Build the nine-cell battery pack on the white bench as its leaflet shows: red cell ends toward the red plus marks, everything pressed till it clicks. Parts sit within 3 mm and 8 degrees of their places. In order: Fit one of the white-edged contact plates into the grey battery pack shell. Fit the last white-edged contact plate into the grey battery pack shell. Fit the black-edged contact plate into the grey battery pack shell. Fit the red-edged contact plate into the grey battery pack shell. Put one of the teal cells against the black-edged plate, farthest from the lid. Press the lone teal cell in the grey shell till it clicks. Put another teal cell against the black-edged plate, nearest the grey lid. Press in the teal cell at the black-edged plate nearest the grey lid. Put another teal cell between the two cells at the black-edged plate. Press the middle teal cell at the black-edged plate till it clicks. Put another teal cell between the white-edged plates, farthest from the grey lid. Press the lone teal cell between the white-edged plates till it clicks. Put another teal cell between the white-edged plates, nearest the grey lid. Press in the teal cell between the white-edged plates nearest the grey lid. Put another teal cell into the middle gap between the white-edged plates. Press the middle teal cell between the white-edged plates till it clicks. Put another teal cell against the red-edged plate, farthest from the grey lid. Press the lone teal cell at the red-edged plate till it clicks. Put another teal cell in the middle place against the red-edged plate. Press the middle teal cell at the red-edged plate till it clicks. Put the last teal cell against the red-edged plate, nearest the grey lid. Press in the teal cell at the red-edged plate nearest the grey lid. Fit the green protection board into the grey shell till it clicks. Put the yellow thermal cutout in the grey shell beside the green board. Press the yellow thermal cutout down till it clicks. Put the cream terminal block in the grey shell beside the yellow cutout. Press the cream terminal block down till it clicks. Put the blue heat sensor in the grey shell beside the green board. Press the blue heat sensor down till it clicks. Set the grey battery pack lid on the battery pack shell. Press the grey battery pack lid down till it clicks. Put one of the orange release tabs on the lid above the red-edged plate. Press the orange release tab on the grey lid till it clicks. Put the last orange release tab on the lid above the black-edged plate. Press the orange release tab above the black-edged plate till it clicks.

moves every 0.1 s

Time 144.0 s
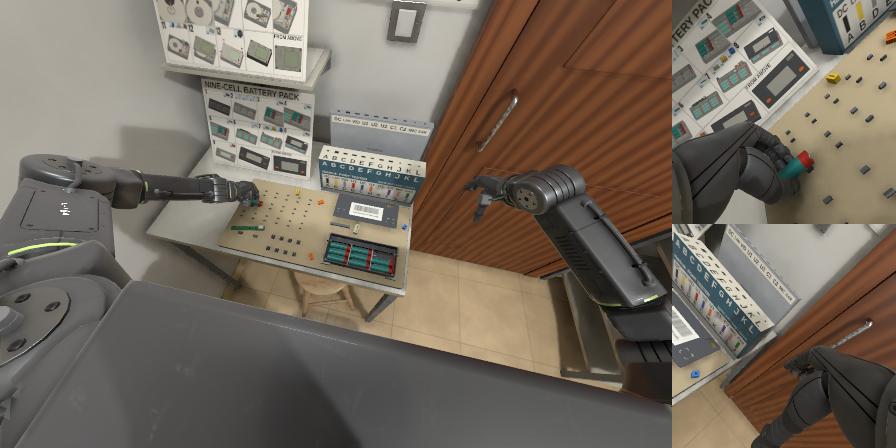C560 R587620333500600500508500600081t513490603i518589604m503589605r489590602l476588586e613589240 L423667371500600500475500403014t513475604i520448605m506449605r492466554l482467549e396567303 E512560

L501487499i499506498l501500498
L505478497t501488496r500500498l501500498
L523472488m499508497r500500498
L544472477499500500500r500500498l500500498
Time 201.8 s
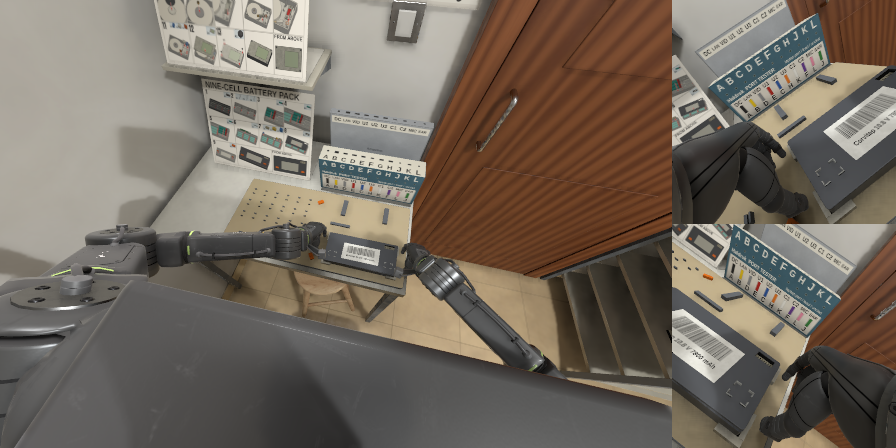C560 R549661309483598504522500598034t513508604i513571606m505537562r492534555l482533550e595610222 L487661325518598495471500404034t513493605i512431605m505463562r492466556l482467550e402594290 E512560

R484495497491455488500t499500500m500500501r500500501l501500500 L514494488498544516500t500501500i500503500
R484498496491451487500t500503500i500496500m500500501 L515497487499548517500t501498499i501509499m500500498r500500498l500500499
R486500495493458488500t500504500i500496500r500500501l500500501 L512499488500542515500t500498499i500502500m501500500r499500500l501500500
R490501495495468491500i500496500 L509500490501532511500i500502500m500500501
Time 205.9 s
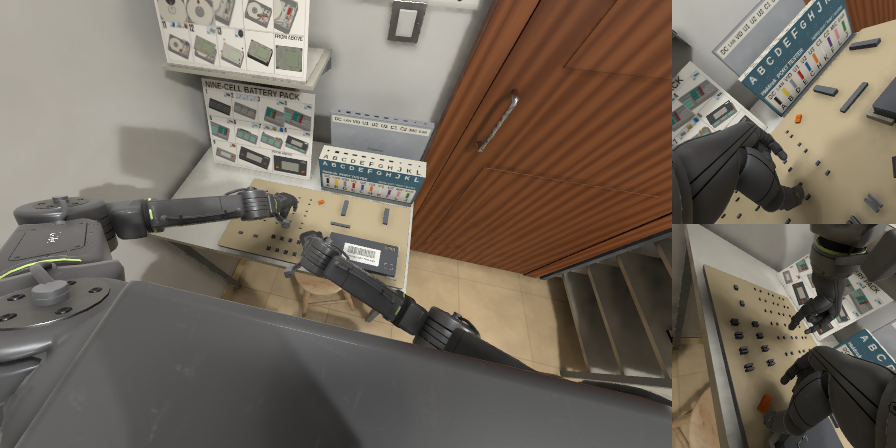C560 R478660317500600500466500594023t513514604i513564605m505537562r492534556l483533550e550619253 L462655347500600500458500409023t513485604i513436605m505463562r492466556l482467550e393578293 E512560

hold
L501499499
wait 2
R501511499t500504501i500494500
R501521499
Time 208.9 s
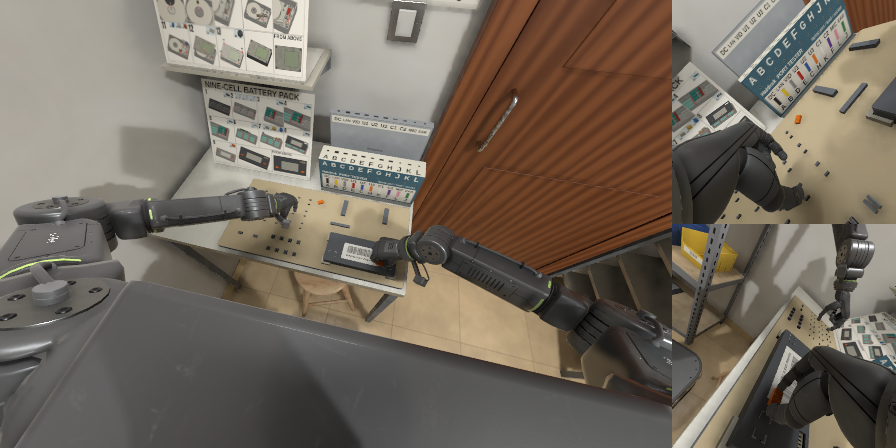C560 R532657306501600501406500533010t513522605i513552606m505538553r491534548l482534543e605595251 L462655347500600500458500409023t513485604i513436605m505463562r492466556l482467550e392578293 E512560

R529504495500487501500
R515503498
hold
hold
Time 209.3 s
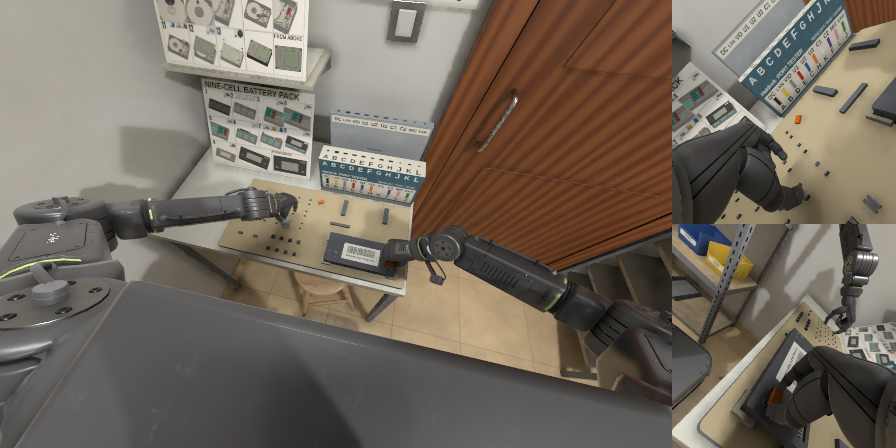C560 R538658306500600501403500525010t513522605i513552606m505538553r491535547l482535543e608591250 L462655347500600500458500409023t513485604i513436605m505463562r492466556l482467550e392578293 E512560

hold
hold
R499501499499501500500
R498503499
R498505499500501500500
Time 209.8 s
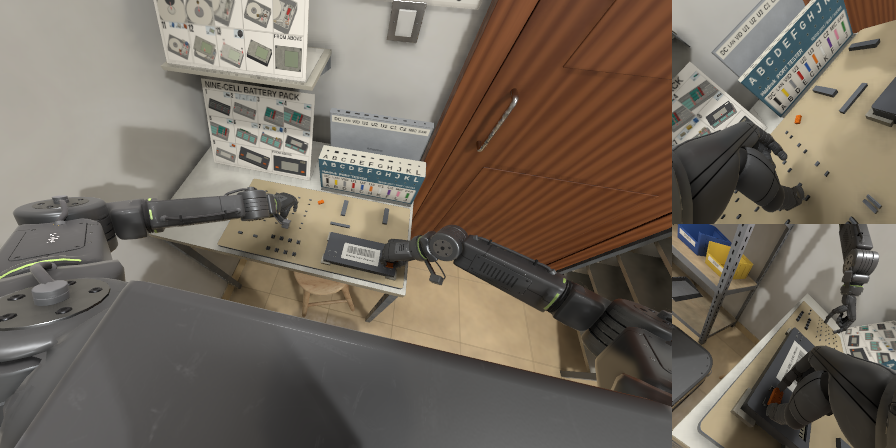C560 R538659306500600500403500526010t513522605i513552606m505538553r491535547l482535543e608591250 L462655347500600500458500409023t513485604i513436605m505463562r492466556l482467550e392578293 E512560

R498505499
R499504499
hold
hold
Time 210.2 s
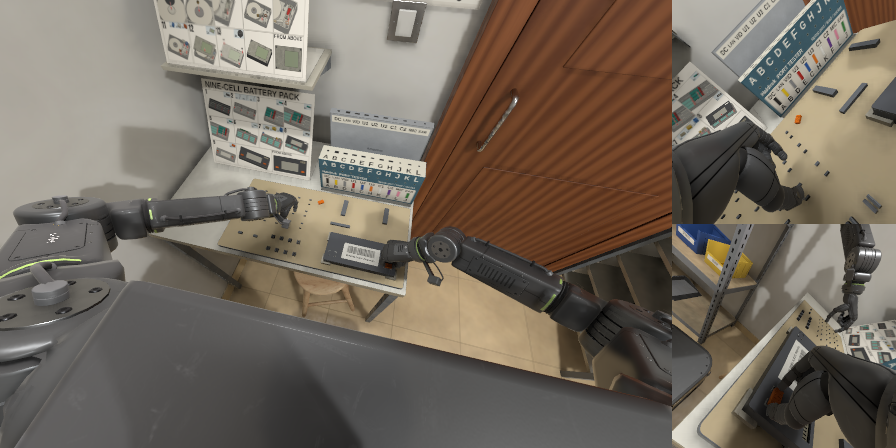C560 R537660306500600500403500526010t513522605i513552606m505538553r491535547l482535543e607592250 L462655347500600500458500409023t513485604i513436605m505463562r492466556l482467550e392578293 E512560

hold
hold
Rt501505499i501495499
R499500499t499500500i500499500
Rt500499500i500501500
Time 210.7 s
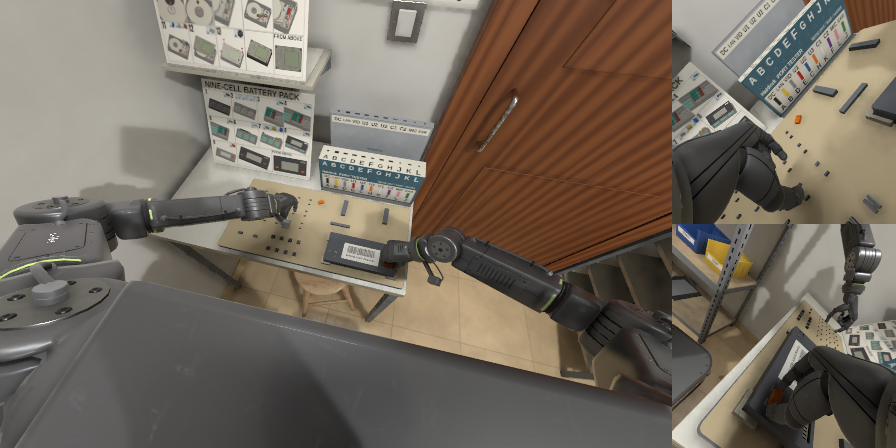C560 R537660306500600500403500526011t513522605i513553606m505538553r491535547l482535543e607592250 L462655347500600500458500409023t513485604i513436605m505463562r492466556l482467550e392578293 E512560

Rt500498500i500501500
Rt500498500i500502500
R500499499500501500500t500498500i500503500
Rt500497500i500506500m500499504r500499503l500500502
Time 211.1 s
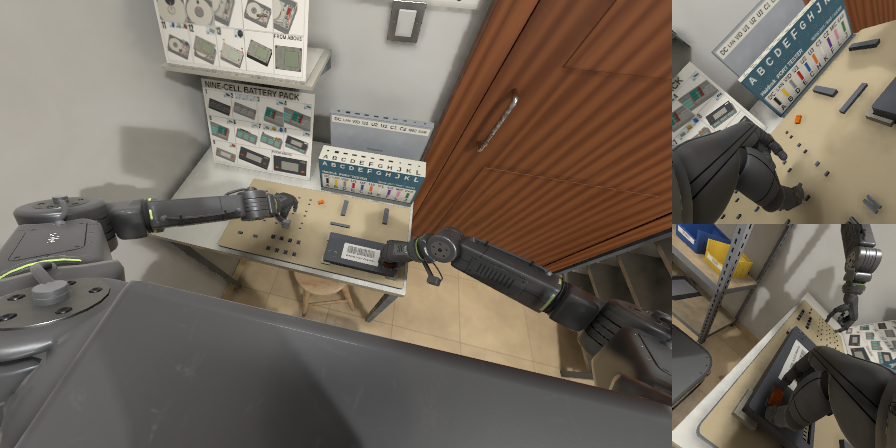C560 R537661306500600500404500526015t513519605i513555606m505538553r491535547l482535543e607592250 L462655347500600500458500409023t513485604i513436605m505463562r492466556l482467550e392578293 E512560

R500499499t500499500m500498506l500499502
Rt500501499i499502499m500498506l500498505
Rm500500505r500500505l500499503
Rt500501500m500501504
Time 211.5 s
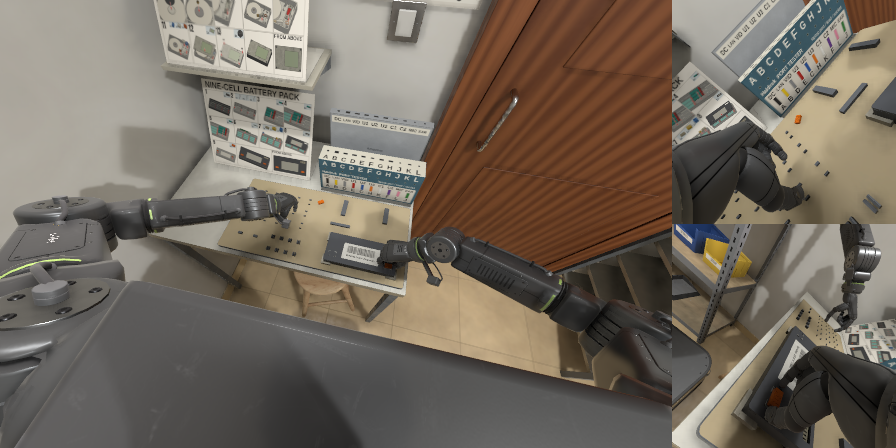C560 R537660306500600500404500527016t513519604i513559605m505536559r492534551l482533547e607592250 L462655347500600500458500409023t513485604i513436605m505463562r492466556l482467550e392578293 E512560

Rm500500502l501500501
Rm500500502r500500502l501500501
Rl500500501
Rl500500501
Rl500500501
Rl500500501
R499499499l500500501
hold
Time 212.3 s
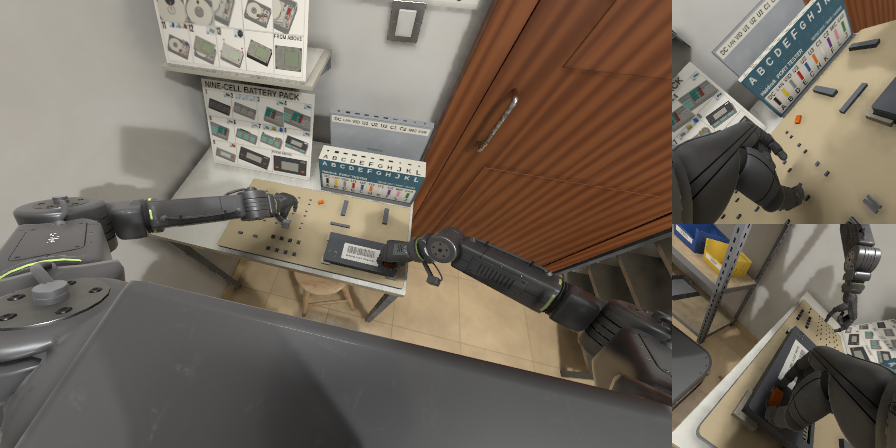C560 R537660306500600500404500527016t513519605i512559605m506536562r492534555l482533549e607592250 L462655347500600500458500409023t513485604i513436605m505463562r492466556l482467550e392578293 E512560

hold
hold
R500496499
R501492499
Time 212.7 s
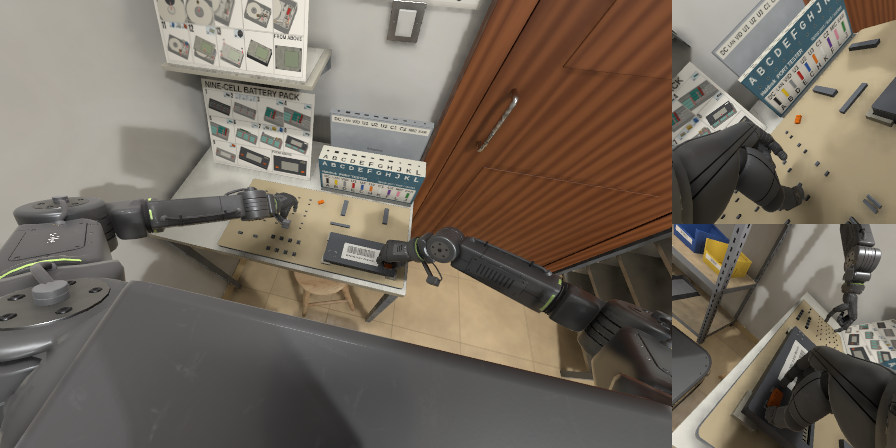C560 R537660306500600500404500527016t513519605i512559605m506536562r492534555l482533550e607592250 L462655347500600500458500409023t513485604i513436605m505463562r492466556l482467550e392578293 E512560

R505490498
R510491497
R515495495
R516501495
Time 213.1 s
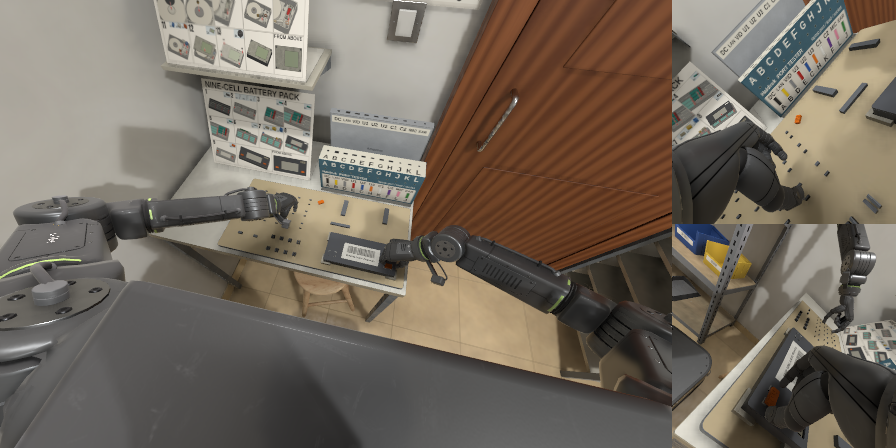C560 R539658305500600500404500527016t513519605i512559605m506536562r492534555l482533550e609590249 L462655347500600500458500409023t513485604i513436605m505463562r492466556l482467550e392578293 E512560

R512506496
R507509497
hold
hold
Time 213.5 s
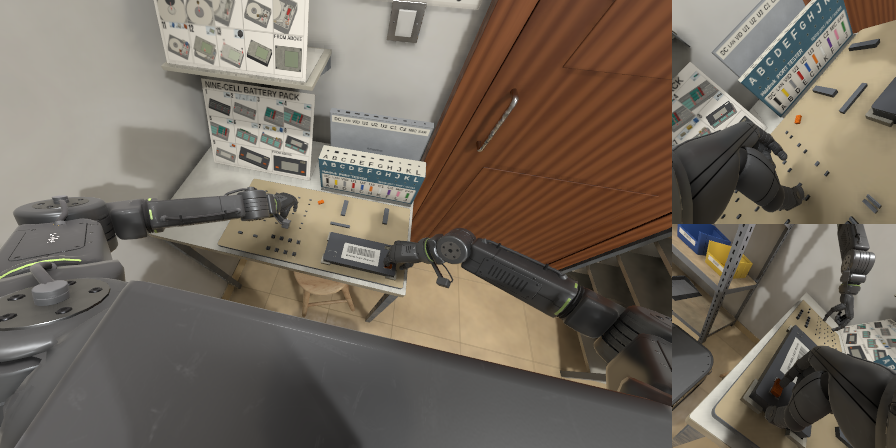C560 R542659305499600501404499527016t513519605i512560605m506536562r492534555l482533550e610590248 L462655347500600500458500409023t513485604i513436605m505463562r492466556l482467550e392578293 E512560

hold
Ri501499501
hold
hold
R502496499499501499500 L507499506500493500500t500499500i500502500
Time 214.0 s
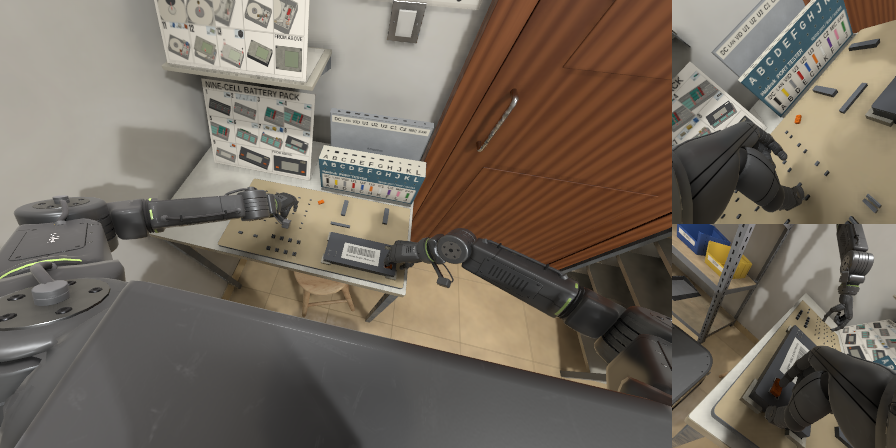C560 R542659305499600501404499527016t513519605i513560606m506536562r492534555l482533550e610590248 L462655348500600500458500409023t513485604i513436605m505463562r492466556l482467550e392578293 E512560

R506488500499504499500 L515499514500485500500t500497500i500504500
R519484504499517499500 L530499528500471500500i500504500e538524523
R534484509500533499500 L543500540500460500500t500496500i500503500e560533532
R549490513500548500500 L552502550501451500500i500503500r500500499l500500499e582537537
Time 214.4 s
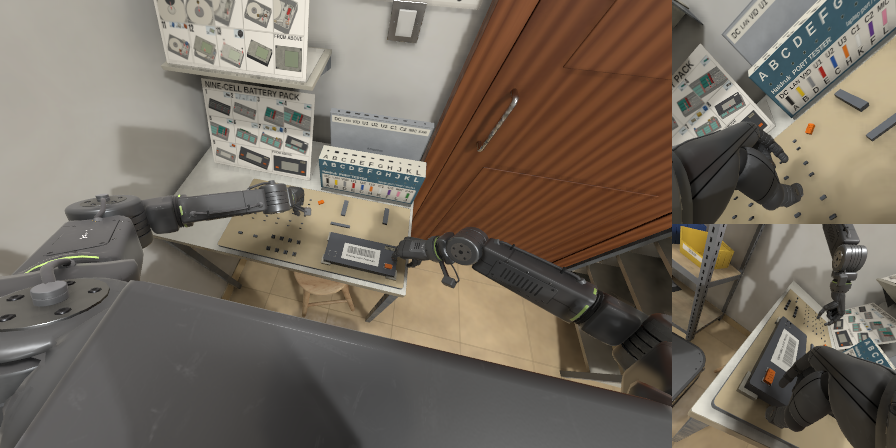C560 R548655306500600500411501546016t513519605i513559606m506536562r492534555l482533550e613587244 L471655356500600499487500401018t513482604i513440605m505463562r492466556l482467550e401584298 E512560

R557495515501557500500 L555506551501449500500t500500501i500501500r500500499l500500499e595535535
R562497517501561501500 L546510541501457500500t500499500i500502500
R562498518501563500500 L533512527501469501500t500494499i500507499m500500498r500500499l500500499
R560498517501561500500 L518510513501482501500t500499500i499500500m500500501r500500501l500500501
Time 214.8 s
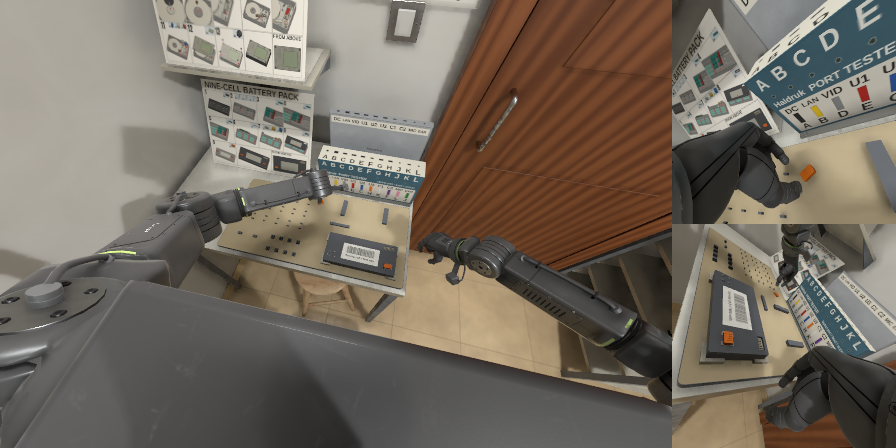C560 R566654311500600499457501590016t513519605i513559606m506536562r492534555l482533550e616585233 L484658369500600499530499405012t513478604i513444605m505463561r492466555l482467549e426594307 E512560

R555498516501556499500 Li500498500m500500501r500500501
R544499512502545499500 L502503502
R532501509502533499500 L500501500
R518502505501520499500
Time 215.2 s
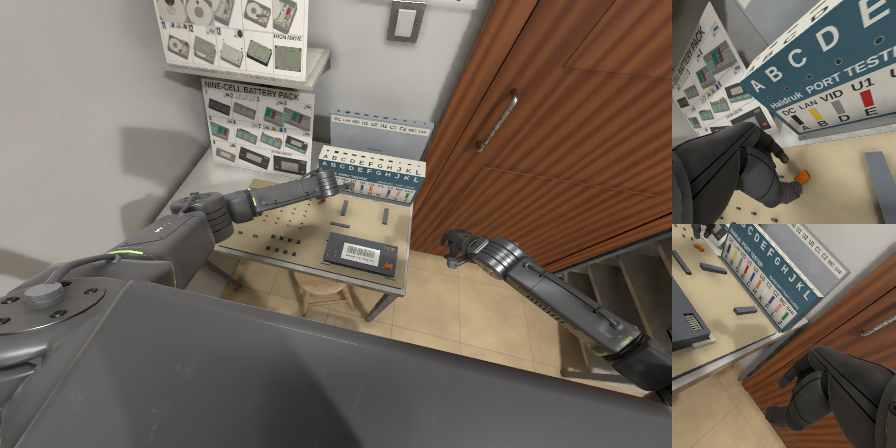C560 R580654315499600500503500600016t513519605i513559606m506536562r492534555l482533550e615588228 L485660370500600500535500406015t513480605i513441605m505463563r492466556l482467550e432595307 E512560

R509501502
hold
hold
hold
hold
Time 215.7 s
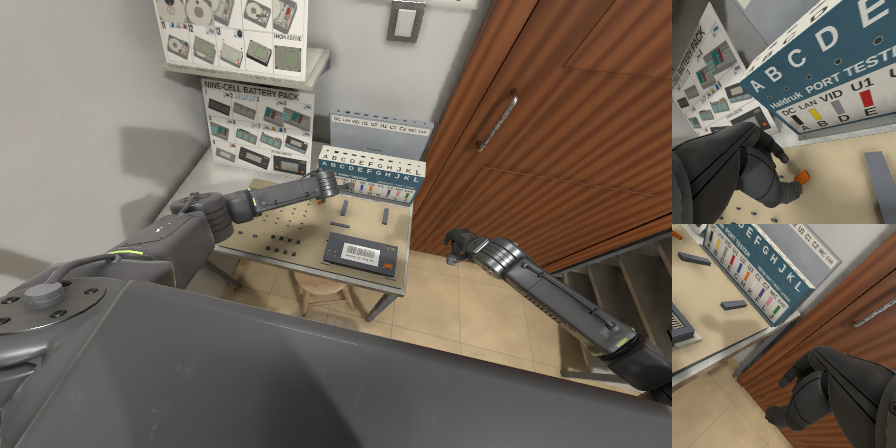C560 R582655316500600500508500600016t513519605i513559606m506536562r492534555l482533550e614590228 L485660370500600500535500406015t513480605i513441605m505463563r492466556l482467550e432595307 E512560

hold
hold
R498500500 L498500500
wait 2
L498499500
hold
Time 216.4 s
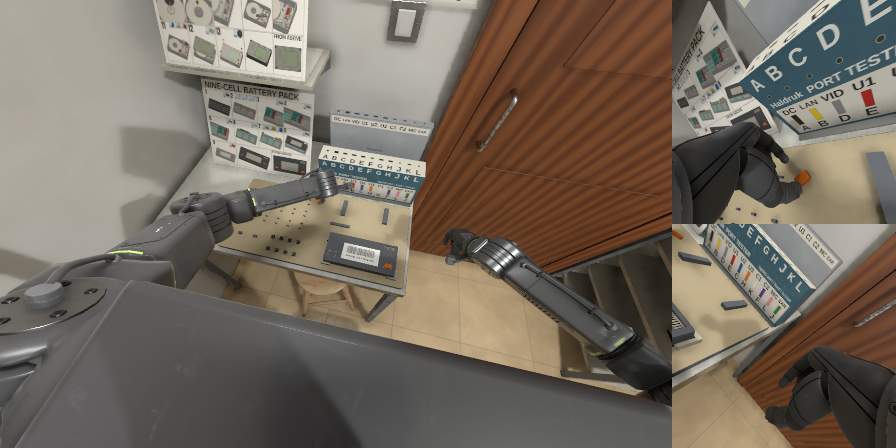C560 R582655316500600500508500600016t513519605i513559606m506536562r492534555l482533550e614590228 L485660370500600500535500406015t513480605i513441605m505463563r492466556l482467550e432595307 E512560

hold
hold
L499511499t500497500i500501500
L499521499t500495500i500504500
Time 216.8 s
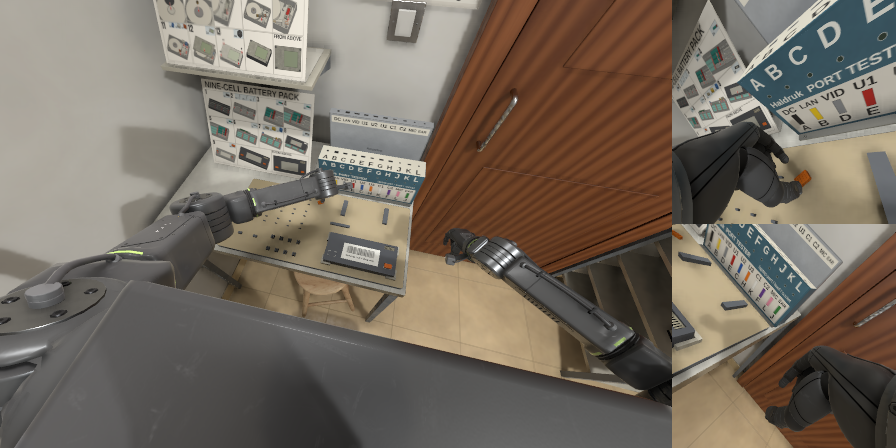C560 R582655316500600500508500600016t513519605i513559606m506536562r492534555l482533550e614590228 L485661370500600500535500406014t513479605i513442605m505463563r492466556l482467550e432595307 E512560

L499525499t500495500
L500521499t500495500i500504500
Lt500496500i500504500
Lt500496500i500504500
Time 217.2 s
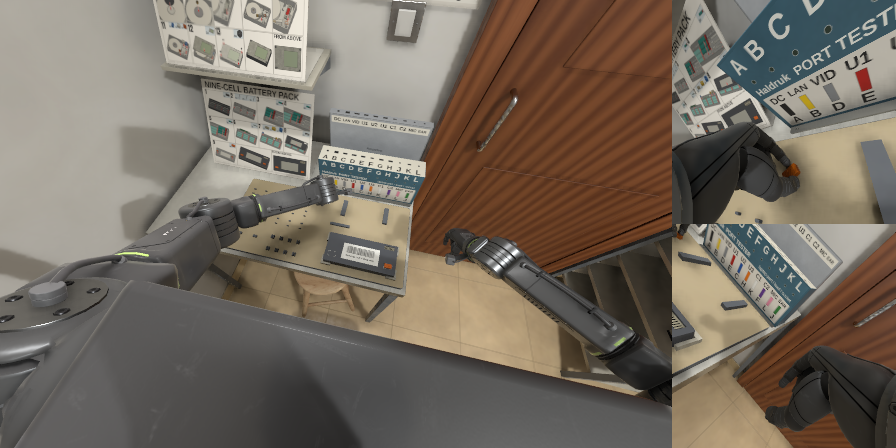C560 R582655316500600500508500600016t513519605i513559606m506536562r492534555l482533550e614590228 L485667370500600500535500406006t513473605i513447605m505463563r492466556l482467550e435597306 E512560

Lt500496500i500504500
Lt500495500i500504500
L499501500500499500500t500495500
Lt500496499i500503499l501500499
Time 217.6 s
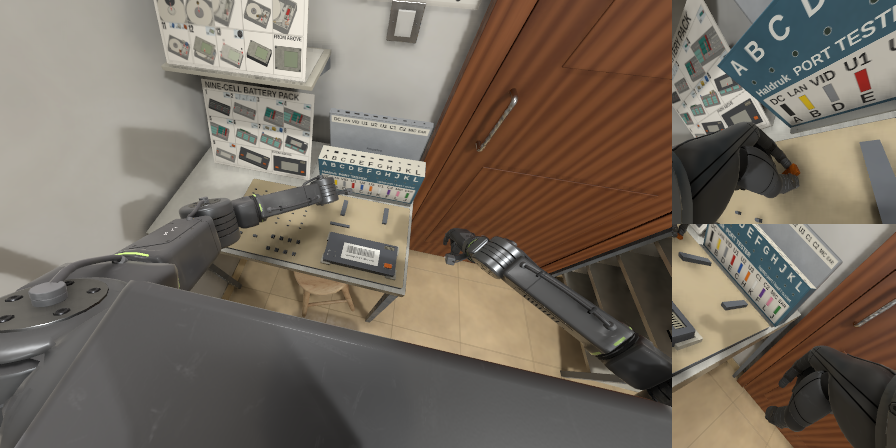C560 R582655316500600500508500600016t513519605i513559606m506536562r492534555l482533550e614590229 L485667371500600500535500406003t512472605i513449606m505463563r492466556l482467550e435598306 E512560

L498501500t501491497i501507498m500500498r500500498l501500498
L498500500500500500500t501490496i501508497m500500497
R499499499 Lt501488496i501509497r500500497l501500498
L499497499m500500497l501500498
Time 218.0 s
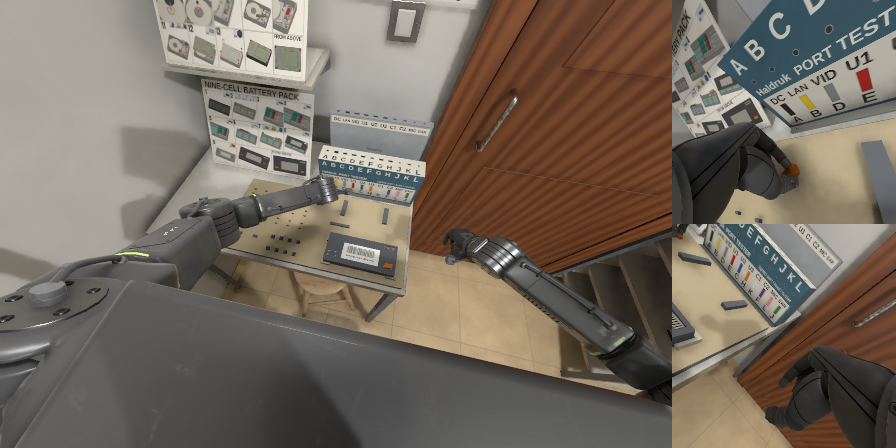C560 R582655316500600500508500600016t513519605i513559606m506536562r492534555l482533550e614590228 L485667371500600500536500407002t512471605i513450605m505463560r492466553l483467548e435597306 E512560

L499489499t501489497r500500498
L500480495500501500500m500500497r500500498l500500498
L503472479500506500500r500500498l500500498e478491501
L507470460500513500500
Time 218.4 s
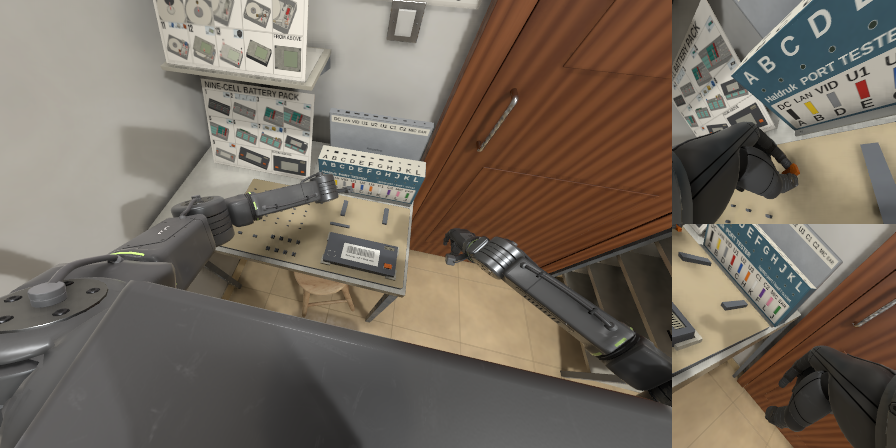C560 R582655316500600500508500600016t513519605i513559606m506536562r492534555l482533550e614590228 L485661368500600500533500406002t512471605i513450605m505463557r492466551l482467546e432596306 E512560

L512476438500520500500m500500498r500500498l500500498
L515486422500526500500
L516494411499529500500e467503482
L517498408499530500500t502490497m500500498r500499498l500499499e472504482
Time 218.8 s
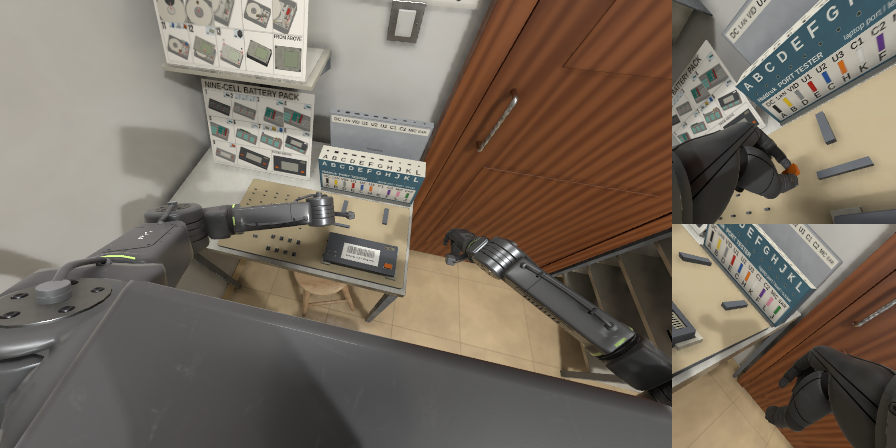C560 R582655316500600500508500600016t513519605i513559606m506536562r492534555l482533550e614590228 L490657345500600501507501400002t512471605i513450605m505463555r492466549l482467544e421596302 E512560

L517500411499529500500e479504484
L516501419499527499500e485506485
L512504436499521499500m500499499r500499499l500499500e491506488
L508506454499515499500
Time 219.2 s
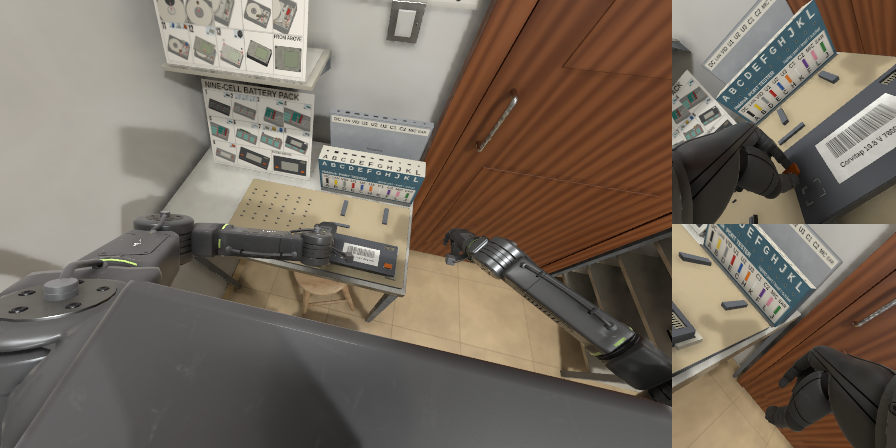C560 R582655316500600500508500600016t513519605i513559606m506536562r492534555l482533550e614590228 L494657321500600501480501402002t513471605i513450605m506462553r492465547l482466543e415598298 E512560

L504506473
L502504487499504500500
hold
L500500498
hold
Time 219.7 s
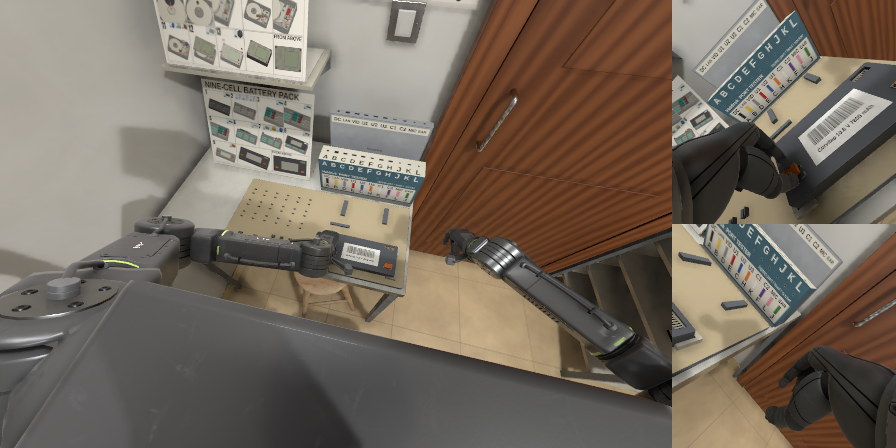C560 R582655316500600500508500600016t513519605i513559606m506536562r492534555l482533550e614590228 L495659317500600500475500403002t513471605i513450605m506462553r492465547l482465543e414599296 E512560

hold
L499501499500501500500
L500503499
L500505499
L500505499500501500500
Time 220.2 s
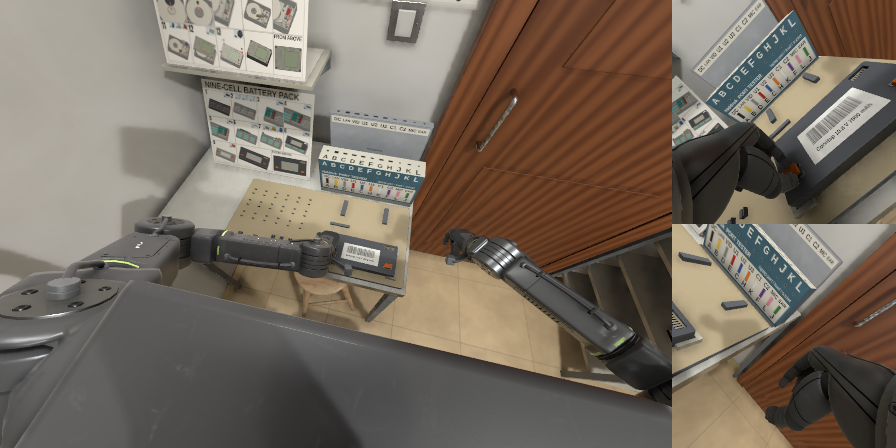C560 R582655316500600500508500600016t513519605i513559606m506536562r492534555l482533550e614590228 L495659317500600500474500403002t513471605i513450605m506462553r492465547l482465543e414599296 E512560

L500504499
L499502499
hold
L499500499
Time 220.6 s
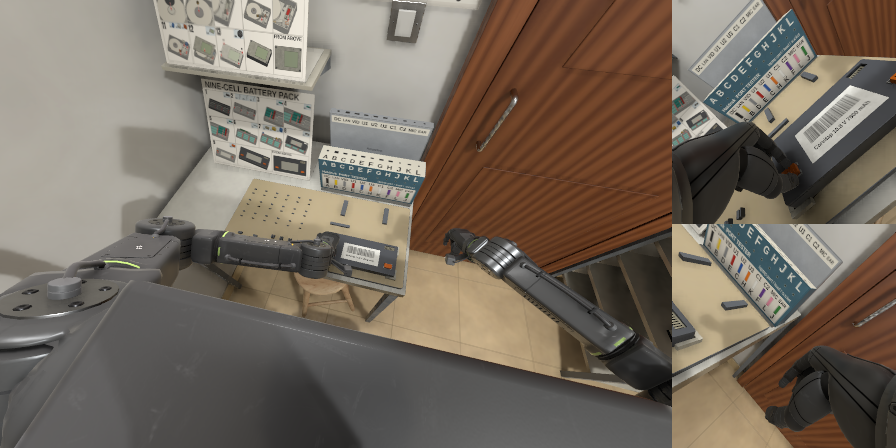C560 R582655316500600500508500600016t513519605i513559606m506536562r492534555l482533550e614590228 L495660317500600500473500404002t513471605i513450605m506462553r492465547l482465543e415599296 E512560

hold
hold
Lt501495499i501505499
Lt501500500i500501500
Lt500501500i500499500
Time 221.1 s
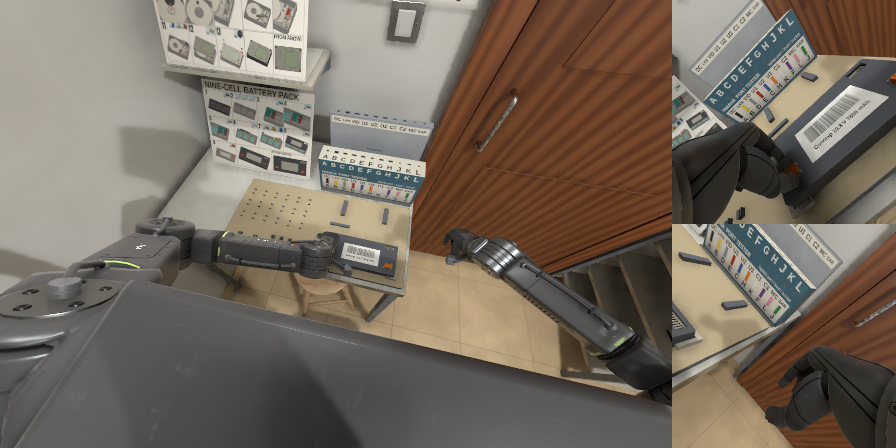C560 R582655316500600500508500600016t513519605i513559606m506536562r492534555l482533550e614590228 L495661317500600500474500404003t513471605i513449606m506462553r492465547l482465543e415599296 E512560

Lt500502500i500499500
Lt500502500i500498500
Lt500503500i500497500
hold
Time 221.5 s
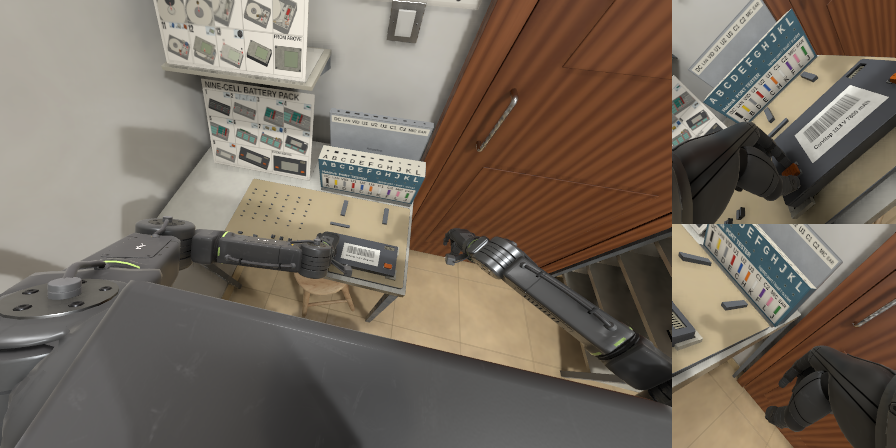C560 R582655316500600500508500600016t513519605i513559606m506536562r492534555l482533550e614590228 L495661317500600500473500404006t513474605i513447606m506462553r492465547l482465543e415599296 E512560

Lt500502500i500499500m500500503r500500501l500501503
Lm500501505r500501505
Lm500501503r500500504
Lm500501505r500501503l501502503
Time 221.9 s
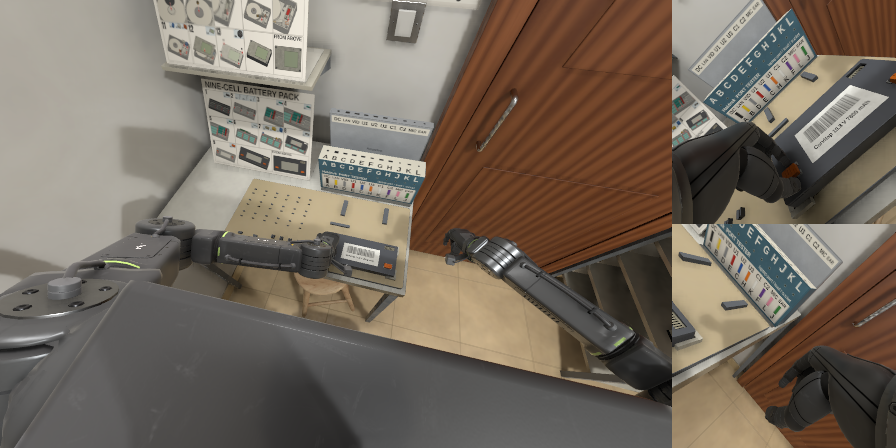C560 R582655316500600500508500600016t513519605i513559606m506536562r492534555l482533550e614590228 L495661317500600500473500404009t513476605i513445606m506463557r492465551l482466546e415599296 E512560

Lm500500504r500500502l501501503
Lm500500504
Lr500500502
Lm500500502l500500501
Lr500500502
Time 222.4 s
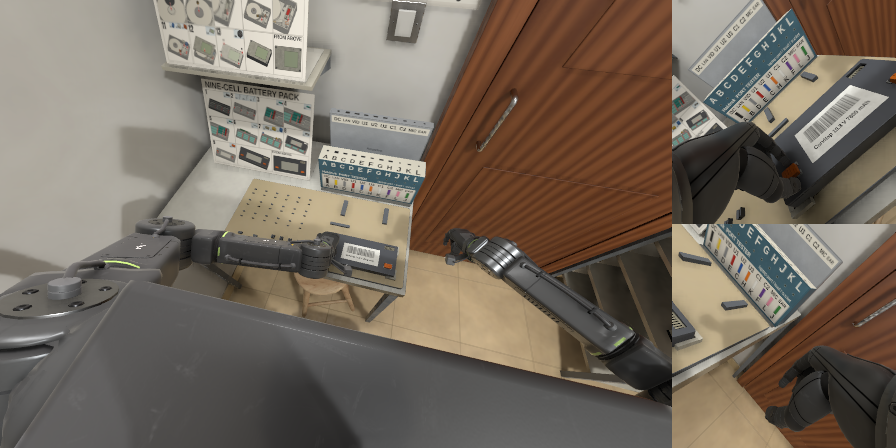C560 R582655316500600500508500600016t513519605i513559606m506536562r492534555l482533550e614590228 L495661317500600500474500404009t513476605i513446606m506463562r492466554l482468549e415599296 E512560

Ll500500501
L499498499r500500501
L499494499
L499491497
L498490494
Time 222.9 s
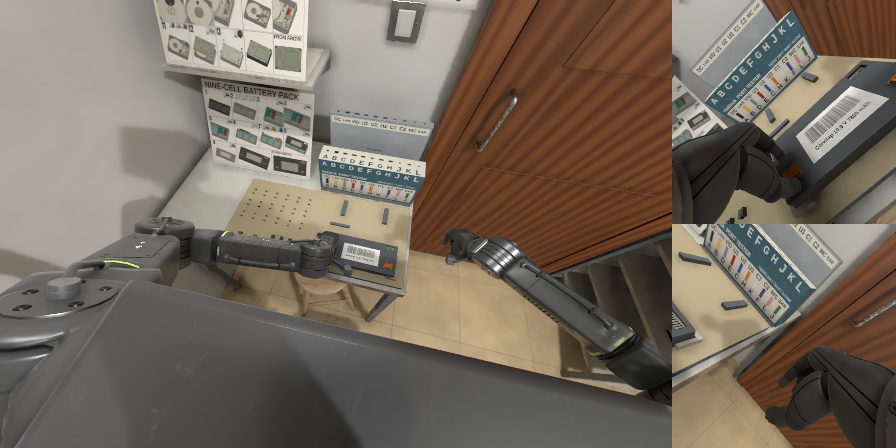C560 R582655316500600500508500600016t513519605i513559606m506536562r492534555l482533550e614590228 L495659317500600500474500404009t513476605i513446606m506463563r492466555l482468550e414599296 E512560

L497493491
L496498489
L497503490
L498508493
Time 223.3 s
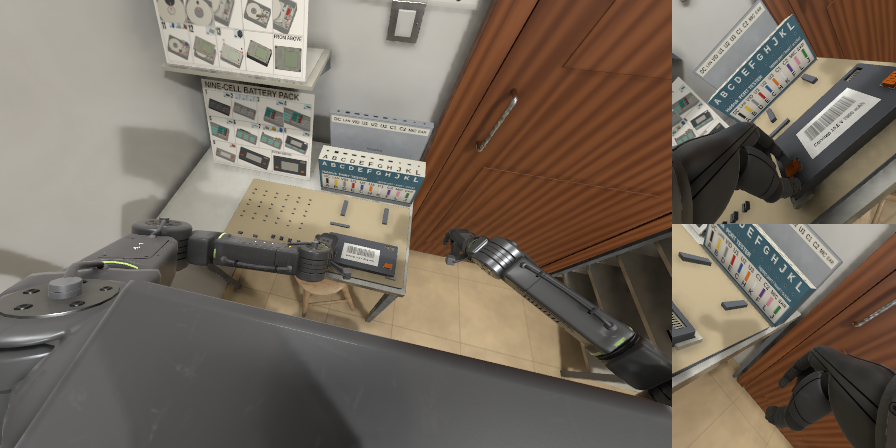C560 R582655316500600500508500600016t513519605i513559606m506536562r492534555l482533550e614590228 L494658314500600500474500404009t513476605i513446606m506463563r492466555l482468550e413599295 E512560

L498509496
hold
hold
hold
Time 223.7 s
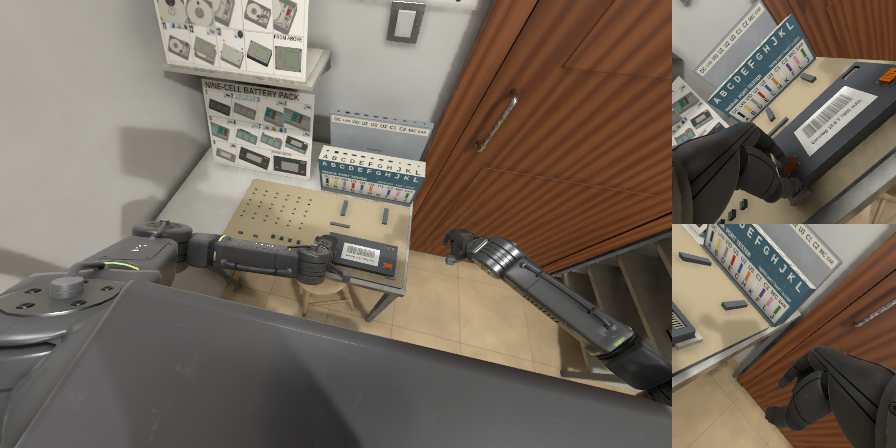C560 R582655316500600500508500600016t513519605i513559606m506536562r492534555l482533550e614590229 L494659314500600501474501404009t513476605i513445605m506463563r492466555l482468550e413600295 E512560

Rt500499500i499502500 L499497499t500502500i500498500
Rt500493500i499507500 L497488500t500507500i500492500
Rt500488500i500513500 L488475508499502500500t500513499i499485499e486482508
Rt500484500i500516500 L476465518500504500500t500516499i500483499
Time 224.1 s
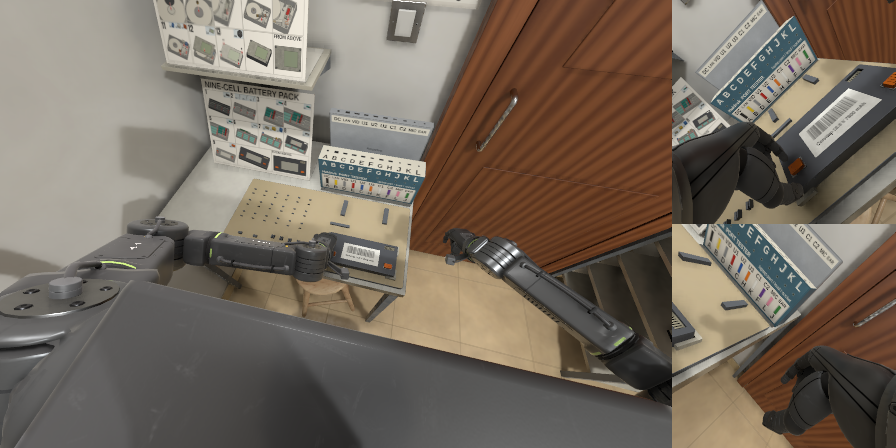C560 R582655316500600500508500600029t513511605i513569606m505536563r492534555l482533550e614590228 L493655314500600500473500404024t513485605i512434605m506463563r492466555l482468550e412598295 E512560

Rt500485499i500515499 L459469531500507500500t500518500i500483500
L446478541500509500500t500514500i500488500
Rt500495500 L441488546500510500500t500509500
Ri500501500 L444494545500509500500i500498500
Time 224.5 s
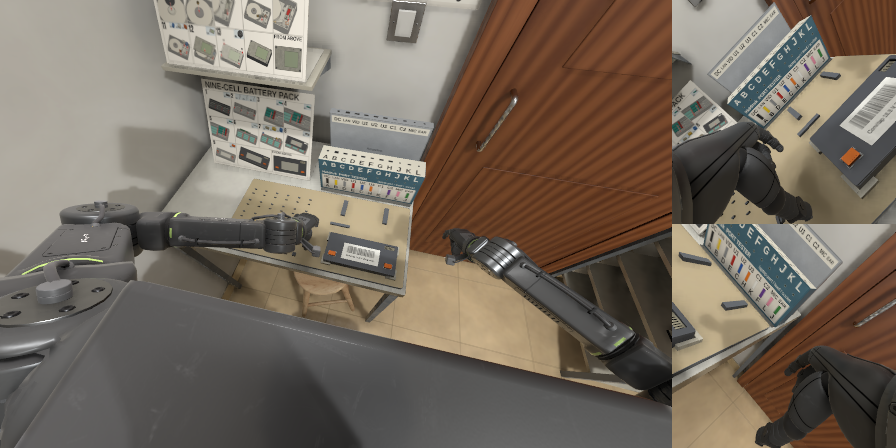C560 R582655316500600500508500600048t512498604i512580605m505536563r492534555l482533550e614590228 L478649327500600500464500407047t513501605i512420605m506463563r492466555l482468550e398585295 E512560

L455498535500507500500
L468500525500505500500
L481500514
hold
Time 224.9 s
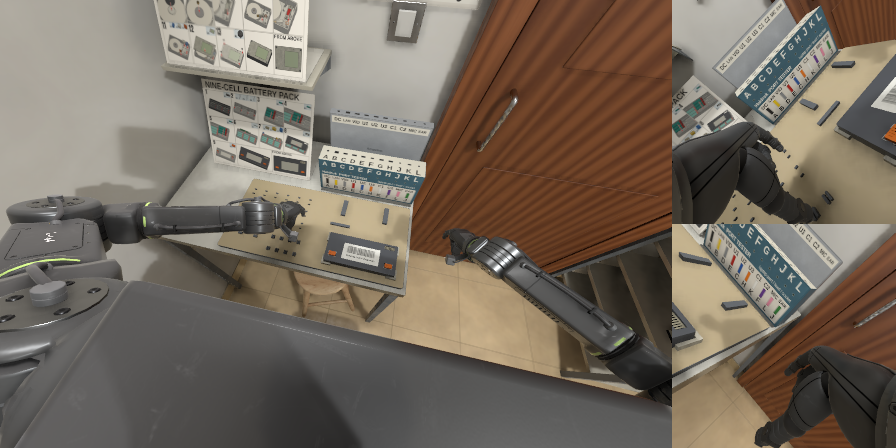C560 R582655316500600500508500600048t513498605i512580605m505536563r492534555l482533550e614590228 L468649335500600500459500409048t513502605i513419605m506463563r492466555l482468550e391577292 E512560

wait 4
L500499499
hold
L501499499
hold
hold
